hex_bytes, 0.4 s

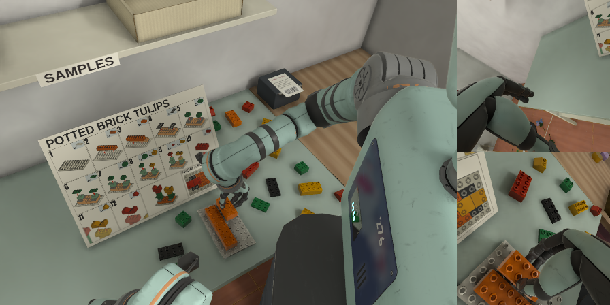R 33 814 533, -30 94 -16, 83 34 45, 22, tips 12 22 104, 20 56 105, 5 56 105. L -138 570 154, 0 100 0, 99 0 -16, 81, tips 13 10 103, 18 -89 104, 3 -90 105. Base. Camera 1630, 3 75 66, 100 -4 0

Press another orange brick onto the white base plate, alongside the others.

80684E8CA83581E813E93800800800800800800800800800800800800800800800000800800800800800800800800800800800800
